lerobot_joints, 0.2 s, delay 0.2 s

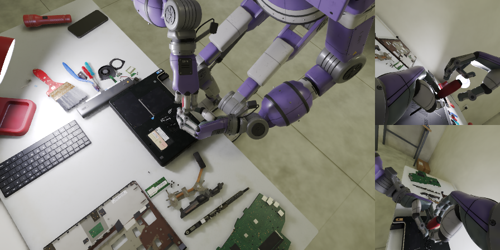R joints 69 27 -72 129 21 -74 27, 359 66 160, 4 2 -100, 56 83 4, 40, tips 15 19 124, 24 74 125, 6 74 125, -10 40 65. L joints 10 15 -9 93 139 -41 -49, 367 63 106, 21 -98 -2, -98 -21 -5, 9, tips 16 -30 125, 21 -55 125, 4 -54 125, -10 -35 99. Torso joints 229. Base. Camera 655 340 788, -35 -30 -89, -76 65 8
{"right_j1.pos": 68.9, "right_j2.pos": 27.0, "right_j3.pos": -71.8, "right_j4.pos": 128.8, "right_j5.pos": 20.9, "right_j6.pos": -74.0, "right_j7.pos": 27.3, "right_grip.pos": 41, "right_thumb_x.pos": 14.9, "right_thumb_y.pos": 19.4, "right_thumb_z.pos": 124.4, "right_index_x.pos": 23.7, "right_index_y.pos": 74.0, "right_index_z.pos": 125.1, "right_middle_x.pos": 6.4, "right_middle_y.pos": 74.0, "right_middle_z.pos": 125.2, "right_ring_x.pos": -9.9, "right_ring_y.pos": 40.3, "right_ring_z.pos": 65.3, "left_j1.pos": 9.9, "left_j2.pos": 15.3, "left_j3.pos": -8.8, "left_j4.pos": 93.0, "left_j5.pos": 139.1, "left_j6.pos": -40.5, "left_j7.pos": -49.0, "left_grip.pos": 10, "left_thumb_x.pos": 15.9, "left_thumb_y.pos": -30.2, "left_thumb_z.pos": 124.8, "left_index_x.pos": 20.6, "left_index_y.pos": -54.5, "left_index_z.pos": 125.4, "left_middle_x.pos": 3.8, "left_middle_y.pos": -54.3, "left_middle_z.pos": 125.0, "left_ring_x.pos": -10.0, "left_ring_y.pos": -34.8, "left_ring_z.pos": 99.5, "t1.pos": 229.5, "forward.pos": 0.0, "left.pos": 0.0, "turn_left.pos": 0.0}

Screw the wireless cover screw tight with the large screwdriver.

{"right_j1.pos": 89.2, "right_j2.pos": 28.5, "right_j3.pos": -79.9, "right_j4.pos": 113.3, "right_j5.pos": 72.5, "right_j6.pos": -59.7, "right_j7.pos": -32.2, "right_grip.pos": 41, "right_thumb_x.pos": 15.1, "right_thumb_y.pos": 19.4, "right_thumb_z.pos": 124.3, "right_index_x.pos": 23.7, "right_index_y.pos": 73.9, "right_index_z.pos": 125.1, "right_middle_x.pos": 6.5, "right_middle_y.pos": 74.1, "right_middle_z.pos": 125.1, "right_ring_x.pos": -9.8, "right_ring_y.pos": 40.4, "right_ring_z.pos": 65.3, "left_j1.pos": 9.9, "left_j2.pos": 15.4, "left_j3.pos": -8.8, "left_j4.pos": 93.0, "left_j5.pos": 139.1, "left_j6.pos": -40.5, "left_j7.pos": -49.0, "left_grip.pos": 9, "left_thumb_x.pos": 15.9, "left_thumb_y.pos": -30.0, "left_thumb_z.pos": 123.9, "left_index_x.pos": 21.2, "left_index_y.pos": -54.0, "left_index_z.pos": 125.1, "left_middle_x.pos": 3.7, "left_middle_y.pos": -53.6, "left_middle_z.pos": 124.2, "left_ring_x.pos": -9.3, "left_ring_y.pos": -34.2, "left_ring_z.pos": 98.7, "t1.pos": 229.5, "forward.pos": 0.0, "left.pos": 0.2, "turn_left.pos": 0.0}
